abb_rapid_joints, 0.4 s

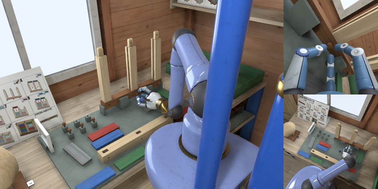R joints 35 73 5 116 -33 -88 51, 586 -156 851, 99 1 -11, 6 -87 50, 23, tips 0 -20 146, 17 10 146, -17 10 146. Torso joints 580. Base. Camera -272 500 1519, 67 -52 -53, -63 -78 -3
MoveAbsJ [34.9,73.0,4.8,116.0,-32.9,-88.4,51.2], vmax, fine, tool0;
g_MoveTo 23.4;
Set_thumb [0.0,-19.6,146.4];
Set_index [16.9,9.8,146.5];
Set_middle [-17.4,9.9,146.5];
Set_torso [580.4];
Set_base [0.0,0.0,0.0];

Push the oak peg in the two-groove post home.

MoveAbsJ [34.9,71.6,4.1,115.0,-33.2,-86.8,53.2], vmax, fine, tool0;
Set_thumb [0.0,-19.7,146.4];
Set_index [17.0,9.9,146.4];
Set_middle [-18.1,10.1,146.5];
Set_torso [579.4];
Set_base [0.1,0.0,0.0];
